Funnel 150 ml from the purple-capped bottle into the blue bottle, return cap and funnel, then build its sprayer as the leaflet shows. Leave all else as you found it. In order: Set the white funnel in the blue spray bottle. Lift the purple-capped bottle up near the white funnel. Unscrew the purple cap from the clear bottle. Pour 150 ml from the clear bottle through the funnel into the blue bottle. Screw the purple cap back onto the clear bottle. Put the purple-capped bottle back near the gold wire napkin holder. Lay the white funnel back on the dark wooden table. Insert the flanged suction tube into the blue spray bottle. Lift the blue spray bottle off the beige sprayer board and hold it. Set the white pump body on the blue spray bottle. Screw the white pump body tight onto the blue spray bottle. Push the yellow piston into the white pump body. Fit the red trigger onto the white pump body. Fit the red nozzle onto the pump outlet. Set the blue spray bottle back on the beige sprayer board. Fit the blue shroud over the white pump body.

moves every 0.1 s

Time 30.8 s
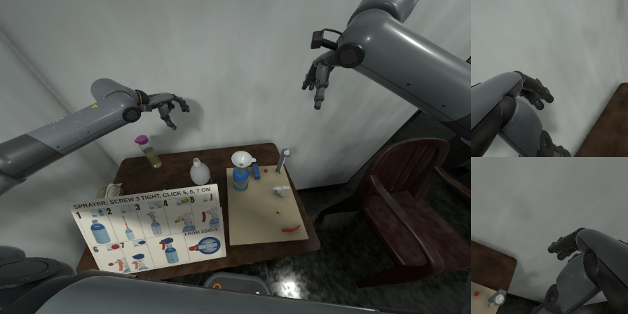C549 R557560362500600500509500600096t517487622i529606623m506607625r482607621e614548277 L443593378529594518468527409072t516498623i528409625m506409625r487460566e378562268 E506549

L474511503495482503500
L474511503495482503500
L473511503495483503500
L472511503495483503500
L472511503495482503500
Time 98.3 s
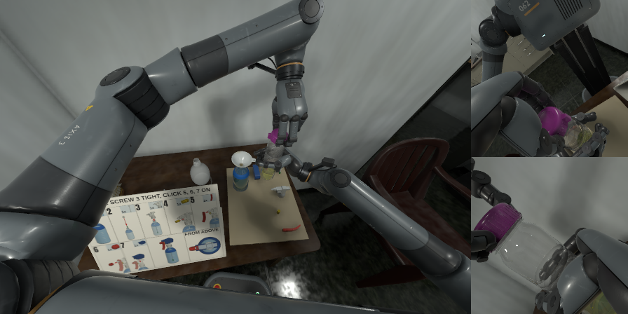C549 R519598334400501492492503600010t516519621i524553626m506538620r488544620e616596237 L529575332500600500487500599038t516480623i526426625m506425625r486457557e454540316 E506549

Lt501483497i499510499m500510498
Lt501498500i500501500m500501500r500501500
Lt501501500i500499500m500499500
L500500500t501501500i500499500
Lt500502499i500499499m500499499
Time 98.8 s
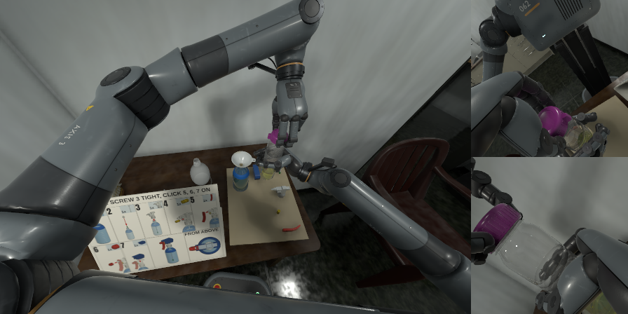C549 R518598334400501492492503600009t515520621i524553626m506538620r488544620e616597237 L529575332500600500487500599042t517482623i526424625m506423625r487458557e454540316 E506549

Lt500503500i500498500m500498500
Lt500509500i501493499m500492499r500501503
Lt500507501i501492500r500501505
Li501493500m500496500r500500506
Lt500501500i500499500r500501506
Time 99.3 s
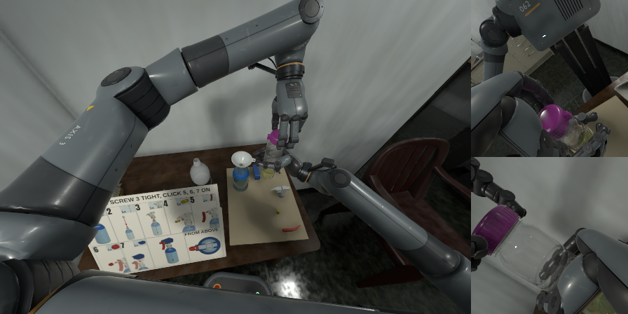C549 R518598334400501492492503600009t515520621i524553626m506538620r488545620e615597237 L529575332500600500487500599058t517490624i527415625m506416625r487459562e454540316 E506549

L500498499500495500500m500501500r500501505
L500495499500485500500
L499491500500472500500
L498487500500459500500r500500501e460493499
L498488500500450500500e451488495
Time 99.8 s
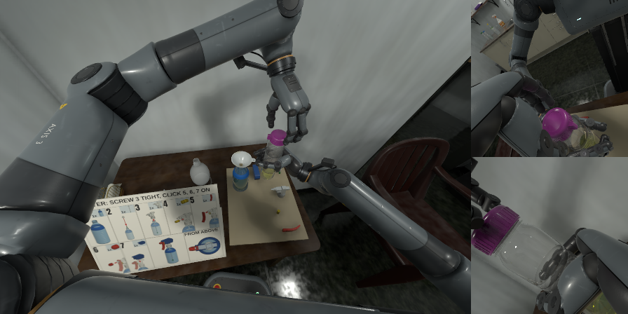C549 R518598334400501492492503600009t515520621i524553626m506538620r488545620e615597237 L529571332499600500442499581056t517490623i527417624m506417624r487460566e443538316 E506549

L498493499500447499500e448485490
L499498499500447499500e451483486
L500500499500448499500
L501500499500449499500
L501500498500451499500e478465478
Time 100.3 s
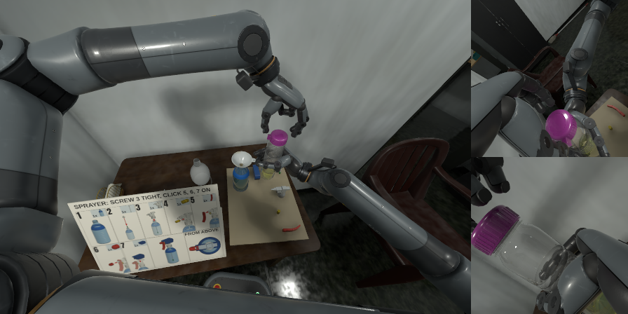C549 R518598334400501492492503600009t515520621i524553626m506538620r488545620e615597237 L529570332499600500400499498056t517490623i527417624m506417624r487460567e421528308 E506549

L500499498500453499500
Rt505526495i498478490r500498499 L500499498500454499500
L501500499501454499500e506474489
L501500500501452500500
L501501499500449500500
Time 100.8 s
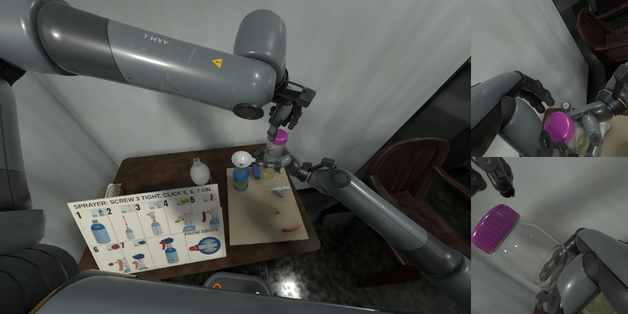C549 R518598334400501492492503600008t516520621i524551625m506538620r488544620e616597237 L529570331500600499438499422056t517490623i527417624m506417624r487460567e422512301 E506549

L501505499500448500500e537481501
L501510500501448500500e545482501
L501512500501456501500e543487501
Ri498481492r500498499 L501510500501467501500
L500506500501481501500
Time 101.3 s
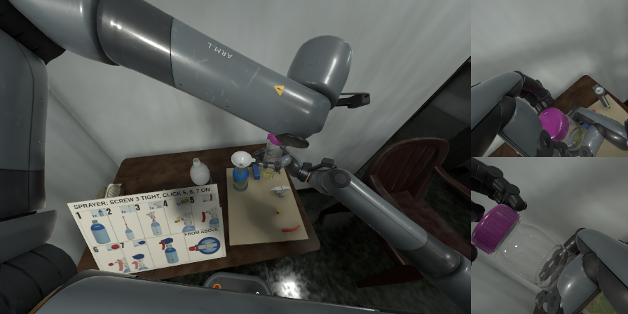C549 R518598334400501492492503600010t516520621i524554626m506538620r488544619e615597237 L529575331500600500510500401056t517490623i527417624m506417624r487460567e440505302 E506549

hold
Ri498474489r500499499
L499500500500500500500
Lt500498500i500502500m500502500
Lt500495500i499505500m500505500
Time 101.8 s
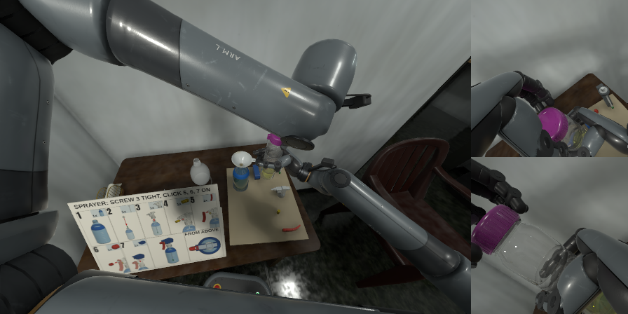C549 R518598334400501492492503600011t516520621i524556627m506538620r488544619e615597237 L529575331500600500513500401055t517489623i527417624m506418624r487460567e443505302 E506549

Lt500495500
Lt500495500i500505500m500505500
Rt503525496r500500501 Lt500496500i500505500m500505500
Lt500496500i500505500m500505500
Lt500501500i500505500m500505500
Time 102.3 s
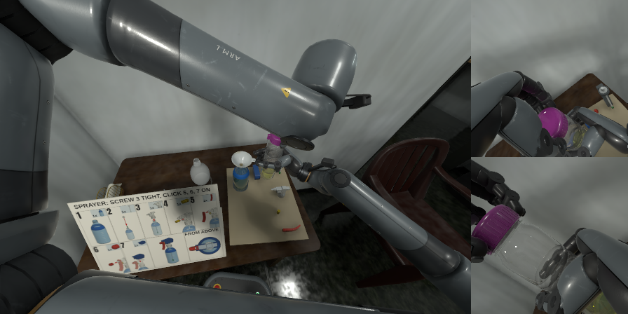C549 R518598334400501492492503600011t515519621i524555626m506538620r488545620e615597237 L529575331500600500513500401042t517484623i526425624m506425625r487460567e443505302 E506549

Li500504500m500499500
Rt504526495r500498498 Lt500497500i500501500m500502500
Lt501483498i500505499m500506498r500500498
Lt502471494i499511498m500513496r500500497
Lt502468492i499514497m500515495
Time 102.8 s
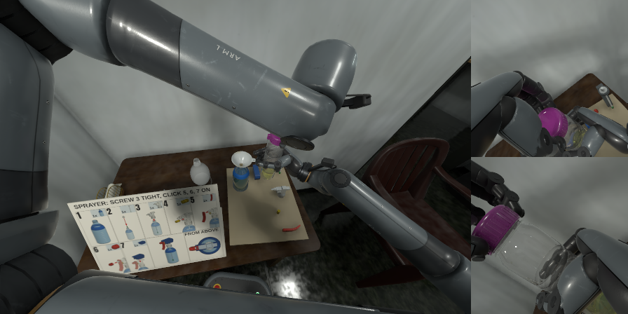C549 R518598334400501492492503600010t515520621i524555626m506538620r488544619e615597237 L529575331500600500513500401039t517482623i526427625m506426624r487460564e443505302 E506549

Rr500501501 Lt503468491i499516496m500517495r500500497
Lr500500497
L499499499
Rr500499500 L499499499500509500500r500500497
L500500500500521500500
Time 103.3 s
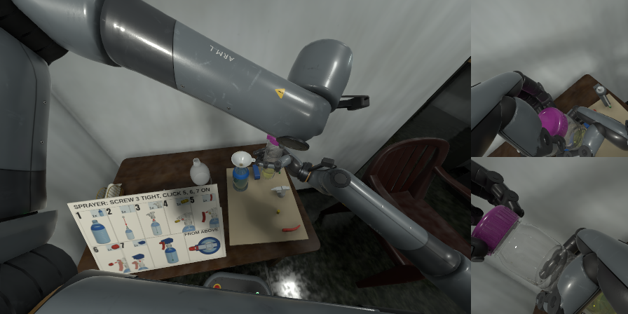C549 R518598334400501492492503600010t515520621i524555626m506538620r488545620e615597237 L529575331500600500504500400038t517481624i526427624m506426625r487460560e441506302 E506549

L499500500500534500500e468509501
R499500500 L498500500500546500500r500499497
L498500501500553500500e456518499
L498500501500554500500
L499500501500550499500
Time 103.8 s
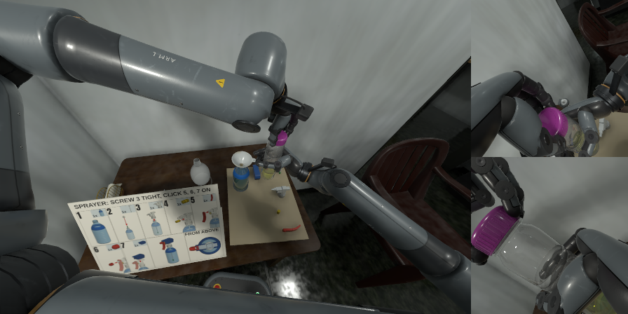C549 R518599334400501492492503600010t515520621i524555626m506538620r488545620e616597237 L529575331499600500426499433038t518481624i526427624m506426625r487459557e423513302 E506549

L500500501500546499500r500498499
L500499502500545499500
L500499502500545499500e499540517
L500500502500547499500
L500500502500550499500
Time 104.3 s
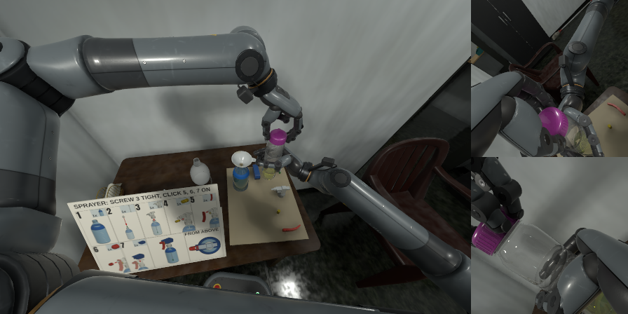C549 R519598334400502492492503600010t516520621i524555626m506538620r488545620e616596237 L529575331499600501401499512038t518481624i526427624m506426625r486457556e420529308 E506549

L501500502500553499500
L502500500499554500500
L502500500499553500500
L501500499499544499500t499470491i499517496
L501500499499532499500e532504504
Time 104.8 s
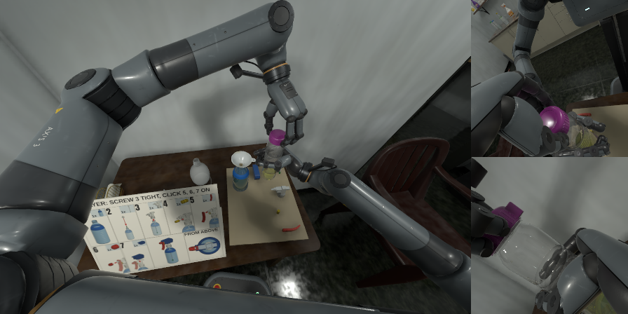C549 R519599334400501493493504600010t516520621i524555626m506538620r488544620e616596237 L529575332500600501445500584037t523480623i526426625m506427625r486457556e439541316 E506549

L500500499499518500500t494470491
L499499499499508500500
Lt491470491
hold
Lt490470491i499518496
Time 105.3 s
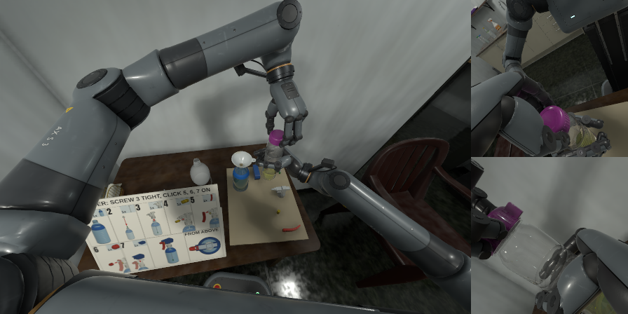C549 R519599334400501494494503600010t516520621i524555626m506538620r488544620e616595237 L529575332500600500453500588037t525480623i526426625m506427625r486457556e444541316 E506549

L500500499
Lt496485497i500509498m500508497
Lt501500500i500501500m500501500
Lt500501500i500499500m500499500
Lt498502500i500499500m500498500
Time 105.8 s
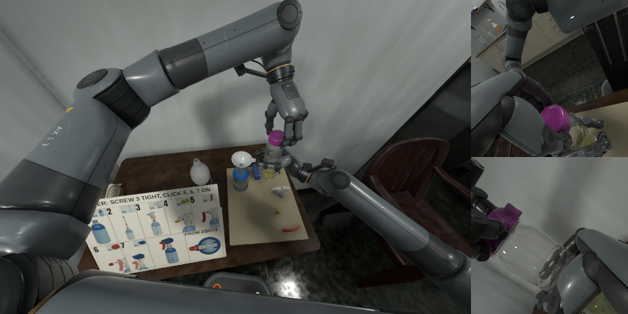C549 R518599334400502493493503600010t516520621i524555626m506538620r488545620e616596237 L529575331500600500454500589041t526482623i526423625m506426625r486457556e444541316 E506549

Lt498502500i500499500m500498500
Lt499502500i500498500m500497500
Lt496506500i501494500m500492500r500502504
Lt494505500m500494499r500503506
Lt494503500i500497499r500502507
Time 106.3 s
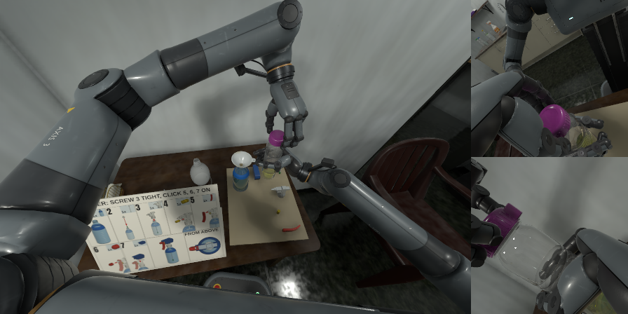C549 R518599334400501492492503600010t515520621i524554626m506538620r488545620e615597237 L529575331500600500455500589053t521487623i527417625m506419625r487459561e444541316 E506549

Lt495501500i500501500r500501506
Lr500500505
hold
hold
hold
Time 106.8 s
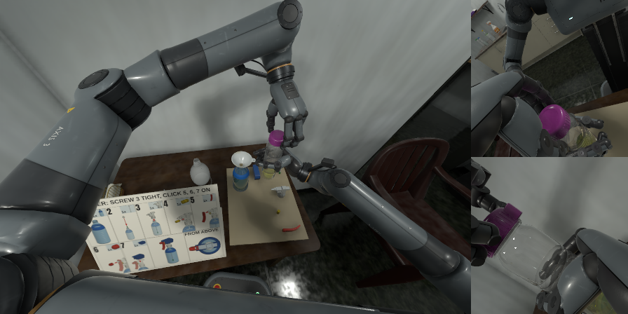C549 R518599334400501492492503600010t515520621i524554626m506538620r488545620e615597237 L529575331500600500455500589053t517488623i527419625m506418624r487460566e444541316 E506549

hold
hold
L499500501
hold
hold
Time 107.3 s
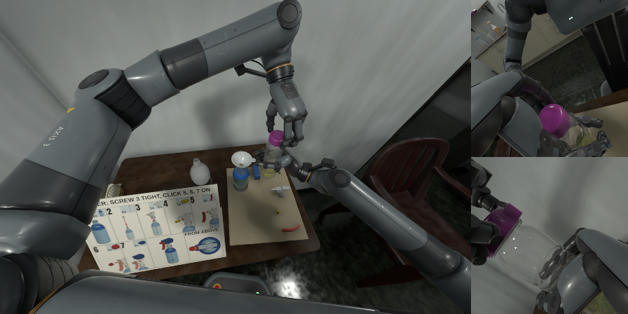C549 R518599334400501492492503600010t515520621i524554626m506538620r488545620e615597237 L529576332500600500455500589053t517488623i527419625m506418624r487460566e444541316 E506549

hold
L500499499500495500500t500495500i500505499m500505500
Ri498475489r500498499 L499499499500490500500
L497500499500488500500i500505500
L497500498500488500500t500496500i500499500m500504500
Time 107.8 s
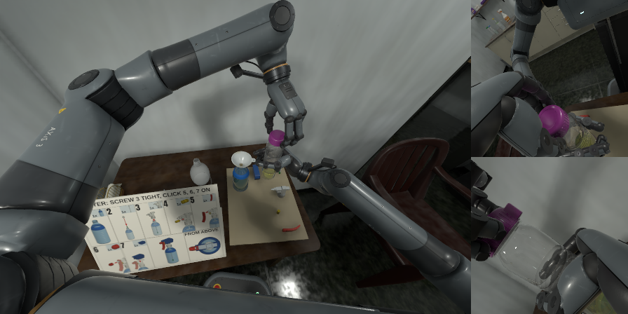C549 R518599334400501492492503600010t515520621i524555626m506538620r488544619e615597237 L528575331500600500443500582044t517484623i526423625m506423624r487460566e440541316 E506549

L498500499500488500500t500496500i500499500m500501500
L498500499500490500500m500499500e488496498
L499500499500494500500t500501500m500501500
Lt501490499i500506500m500507499r500500499
Lt502478495i499512499m500512497r500500497
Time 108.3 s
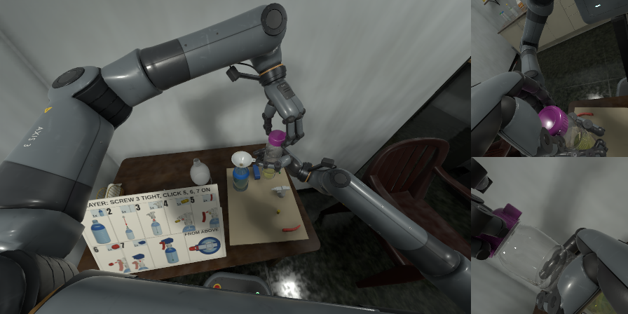C549 R518598334400501492492503600010t515520621i524555626m506538620r488544619e615597237 L528575331500600500434500575040t517481624i526423624m506424624r487459566e435540315 E506549

Lt503469491i499516497m500516495
Lt502471491r500500497
Lt503470491i499516497m500517495r500500497
Lt502473493i499514498m500516496
Lt502480495i499511498m500513497r500500497
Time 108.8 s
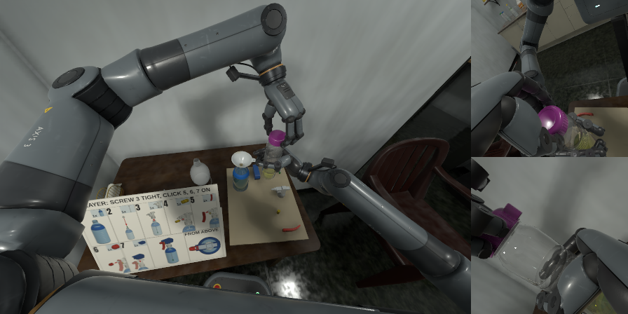C549 R518599334400501492492503600010t515520621i524555626m506538620r488544619e615597237 L528575331500600500434500575038t517479623i526424625m506424624r487459561e435540315 E506549

Lr500500497
Lt502479495m500512497
Rt503518498i499482493r500499500 Lr500499497
Rt501506500i499493498
Rt500499500i500501500m500501500r500501500
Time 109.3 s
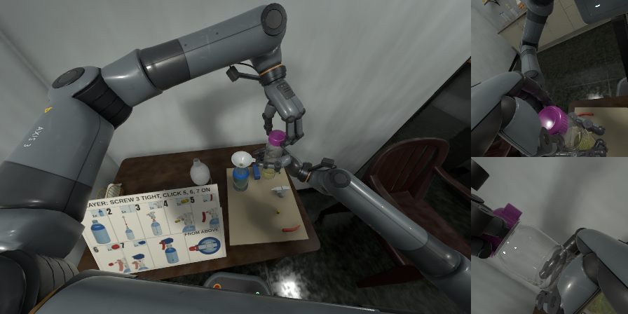C549 R518599334400501492492503600013t515518621i524557627m506538620r488545620e616597237 L528575331500600500434500575038t517480623i526424624m506425625r487459557e435540315 E506549

Ri500501500m500502500r500501500
Rt500500499i500499499m500503501r500503500 Lr500499499
Rt500499500i500500499m500503501r500503500
Rt500496500i500502498m500509501r499507500
Rt501490502i501512497m500519503r498517501
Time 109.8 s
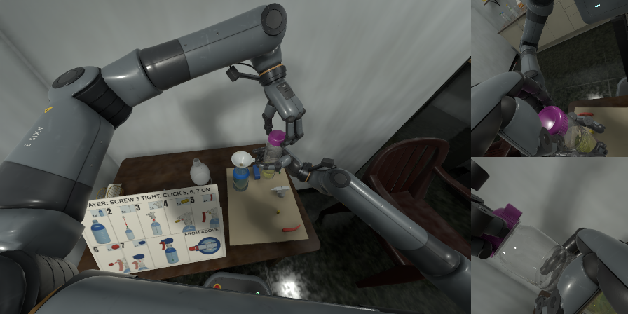C549 R518599334400501492492503600022t515514621i525561627m506545621r487550620e615597237 L528575331500600500434500575038t517480623i526425624m506425625r486458556e435540315 E506549

Rt502485502i502520494m500529503r498528502
Rt503479501i502521497m500530503r497529501
Rt503479500i502520500m500527502r498527500
Rt503478496i502516502m500525501r498518500
Rt502483493m500519500r498517500
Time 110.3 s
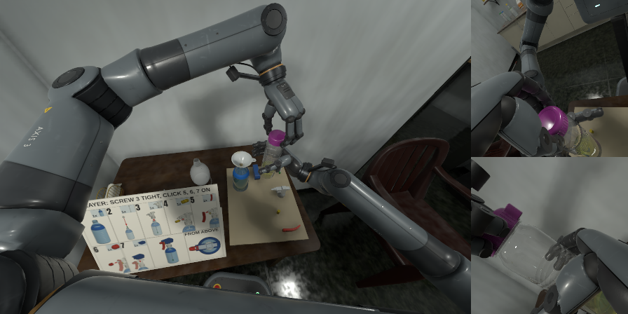C549 R518599334400501492492502600089t518484621i528592625m506587625r484589621e615597237 L528575331500600500434500575038t517480623i526425624m506425625r486458556e435540315 E506549

Ri501508500m500514499 Lt503477494m500512496
Rt501496497 Lt502478495m500512497
Rt500503502
R501500500t500507504m500501500
R507500500t500511505
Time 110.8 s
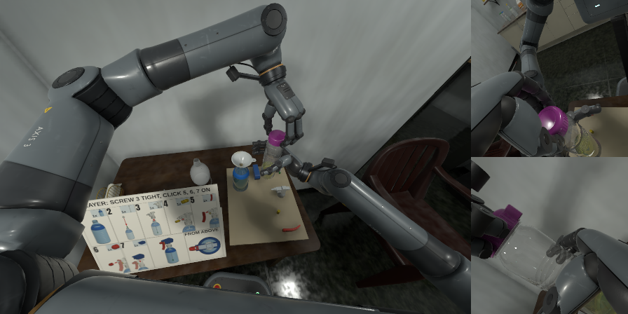C549 R519598334400501492492502600096t519482620i528597625m506597624r483597621e615597237 L528575331500600500434500575038t517480624i526425624m506425625r486458556e435540315 E506549

R516500501t500512504
R526500502t499505502
R533499502t498500500 L500499500
R536499502t498499500
R535499503t499501500
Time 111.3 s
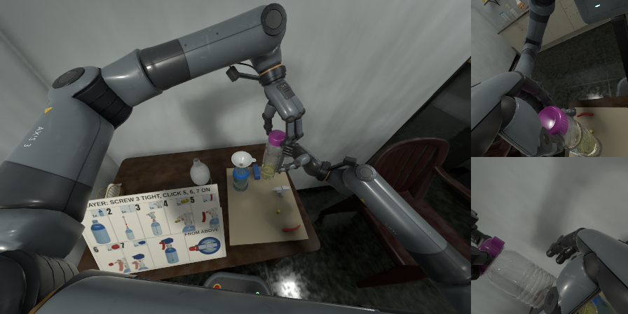C549 R535598335400502492492503600092t517488622i528597625m506597624r483597621e614600230 L528575331500600500434500575038t517480624i526425624m506425625r486458556e435540315 E506549

R528500502t499502501
R520500501t500504501
R511499501t500504501
Rt500505501
R500500500t500504500
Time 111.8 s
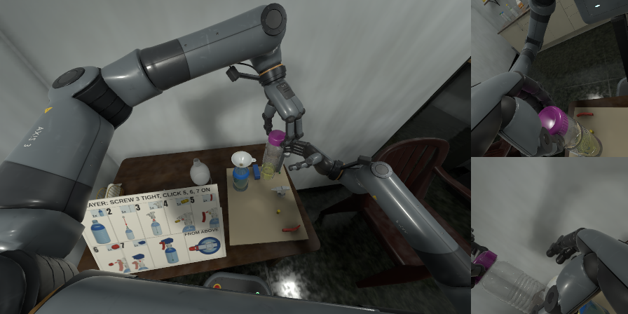C549 R542598336400501492492503600087t517494623i528597625m506597624r483597621e613600228 L528575331500600500434500575038t517480624i526425624m506425625r486458556e435540315 E506549

hold
hold
hold
hold
hold
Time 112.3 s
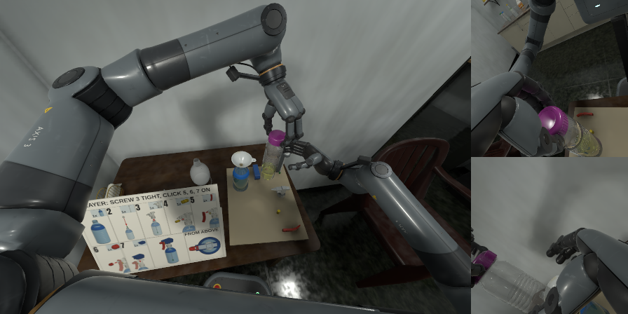C549 R542598336400501492492503600084t517496623i528597625m506597624r483597621e613600228 L528575331500600500434500575038t517480624i526425624m506425625r486458556e435540315 E506549

hold
R514500498e501499496 L498491501500496500500
R529500497e501498492 L496481502500491500500
R535500496e500499492 L493470503500487500500
R532499496e500499494 L491463504500484500500t503476494m500513496
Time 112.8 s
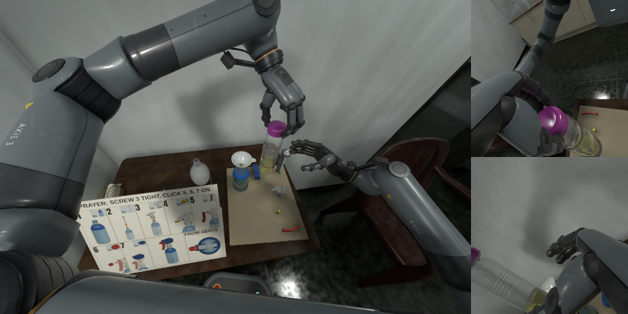C549 R554598335400502492492503600084t517496623i528597625m506597624r483597621e613600225 L526566332500600500423500564038t517480624i526425624m506425625r486458556e432536314 E506549

R519500497e500500497 L489460506501481499500t503473493i499512498m500514496
R506500499 L488462507501481499500t503470491i499514497m500516495
L486465508500481500500t503469490i499515497
L485466508500482500500
L485467508500482500500e485482488
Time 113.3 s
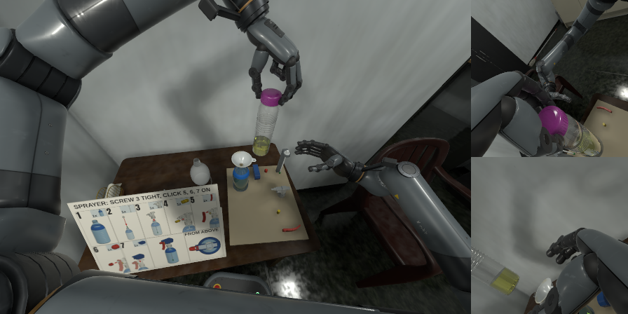C549 R557598334400502492492503600084t517496623i528597625m506597624r483597621e614600224 L519547337501600501406500534038t517479623i526425624m506425625r486458556e423527309 E506549

R500499500 L485470508500481500500e485482487
L484472508501481499500e484485487
L482474509501482499500e485487487
L481475510500482500500
L480477511500481500500
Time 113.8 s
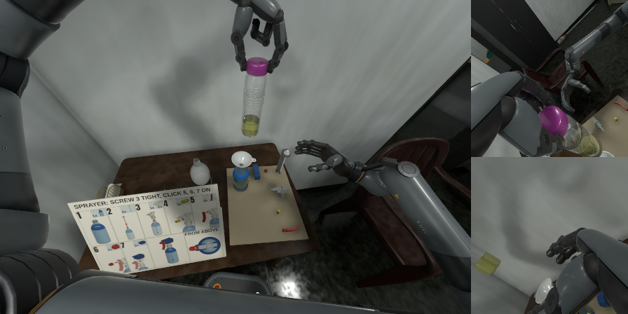C549 R557598334400501492492503600084t517496623i528597625m506597624r483597621e614600224 L509532342501600502400501499038t517479623i526425624m506425625r486458556e415519302 E506549

L481479510501481500500
L480481510501481500500
L478482511500481500500
L477484511500482500500
L478486511501482500500
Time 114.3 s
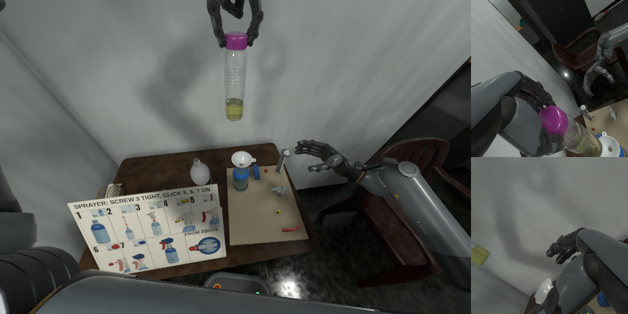C549 R557598334400501492492503600084t517496623i528597625m506597624r483597621e613600224 L498523348500600503407501464038t517479623i526425624m506425625r486458556e409515295 E506549

L478488512501481500500e490493487
L477489512501481500500e490493487
L476490511501482500500e491496489
L475493511500482500500e491498490
L474495512500481500500e491498490
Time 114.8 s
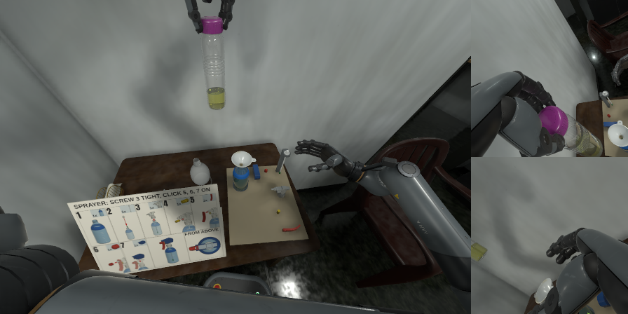C549 R557598334400501492492503600084t517496623i528597625m506597624r483597621e613600224 L485518354500600503425502434038t517479623i526425624m506425625r486458556e404512289 E506549

L474497513501481500500
L475498512501481500500
L474501512500481500500
L474502512501482500500
R500500500 L473505512501482500500
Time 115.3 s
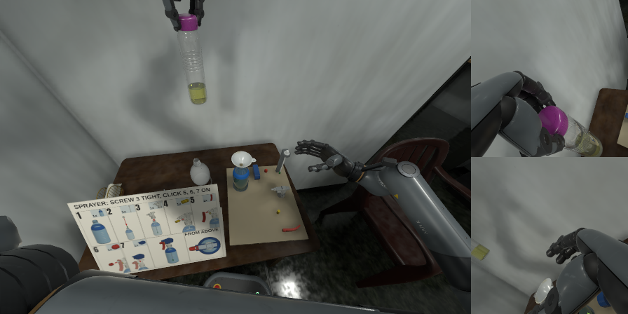C549 R557598334400501492492503600084t517496623i528597625m506597624r483597621e613600224 L471519361499600504452503412038t517479623i526425624m506425625r486458556e399513285 E506549

L473507512500481500500
L473508512500481500500
L473510511501481500500
L472512511501481500500
L472513511500482500500e494502493
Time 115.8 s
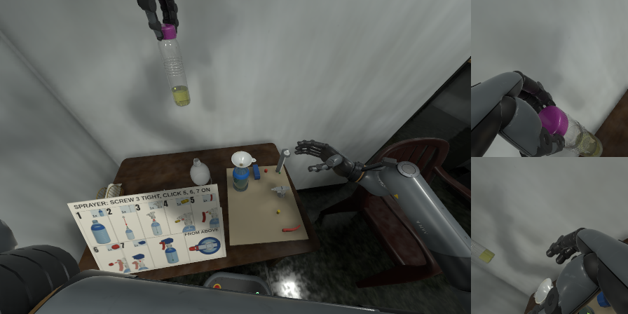C549 R557598334400501492492503600084t517496623i528597625m506597624r483597621e613600224 L455524367498600504486504401038t517479623i526425624m506425625r486458556e395515282 E506549

L472515511500482500500
L473517511501481500500
L473520511501481500500
L473522510500481500500
L472523510500481500500
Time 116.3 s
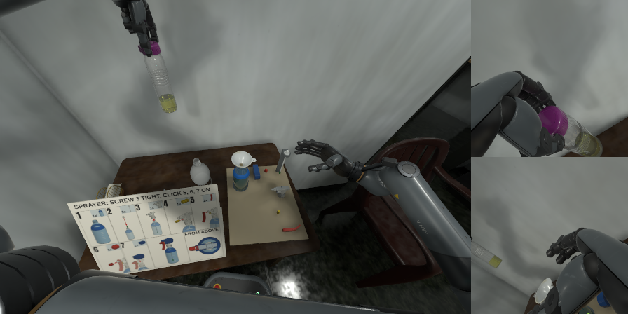C549 R557598334400502492492503600084t517496623i528597625m506597624r483597621e613600224 L440535373497600504521504402038t517479623i526425624m506425625r486458556e392518280 E506549

L472525510500482500500
L473527509501482500500
L473530508501481500500
L474531508500481500500
L474533508500481500500e499505502
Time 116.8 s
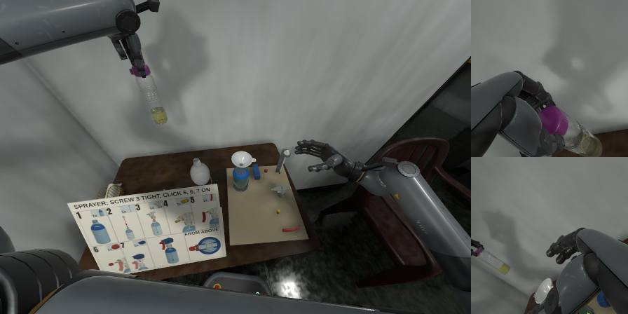C549 R557598334400502492492503600084t517496623i528597625m506597624r483597621e614600224 L426551378497600503554504416038t517479623i526425624m506425625r486458556e390522280 E506549

L474535508500482500500
L474537507501482500500
L474539506501481500500
L474541506500481500500
L475543505500481500500
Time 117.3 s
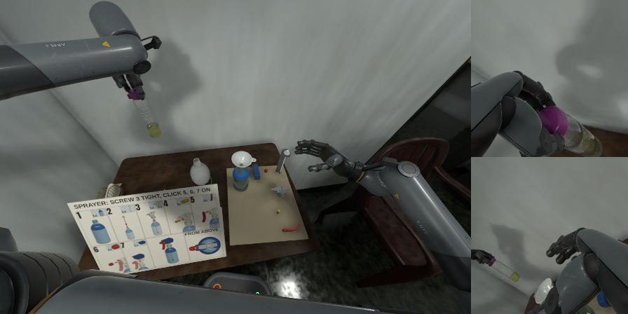C549 R557598334400502492492503600084t517496623i528597625m506597624r483597621e614600224 L411572381496600502579504440038t517479623i526425624m506425625r486458556e390527283 E506549

L476545504501481500500
L477547504501483500500e504510511
L477548503500485500500
L477548502500490500500
L478551502500495500500
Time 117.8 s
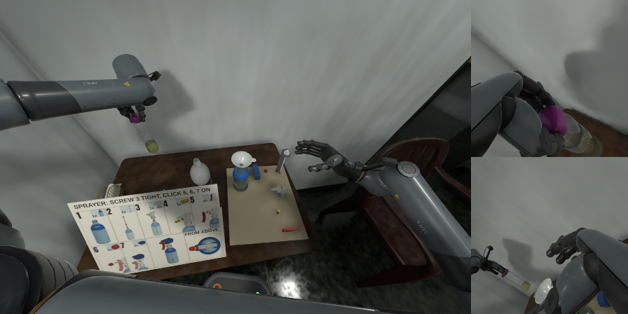C549 R557598334400502492492503600084t517496623i528597625m506597624r483597621e613600224 L399598383496600501593504462038t517479623i526425624m506425625r486458556e391534288 E506549

L480551501
L482550500
L486543499e500514504
L492535499e502510505
L497525500t504470491m500517494e502508504
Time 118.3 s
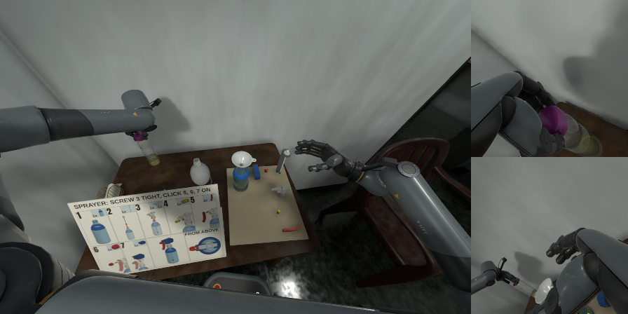C549 R557598334400502492492503600084t517496623i528597625m506597624r483597621e614600224 L391622383496600501593504463038t517479623i526425624m506425625r486458556e391542290 E506549

L500517500e502505503
L500510500
L500505500
hold
hold
